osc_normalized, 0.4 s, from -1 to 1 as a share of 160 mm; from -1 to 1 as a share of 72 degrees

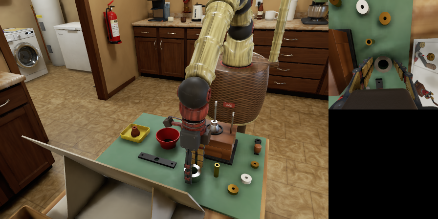R 792 -44 880, -1 0 -100, 100 -5 -1, 67. Camera 1267 78 1399, -79 -35 -51, -38 93 -5

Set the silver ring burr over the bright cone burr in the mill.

[-0.002, -0.002, -0.013, 0.000, 0.000, 0.000, 0.33]
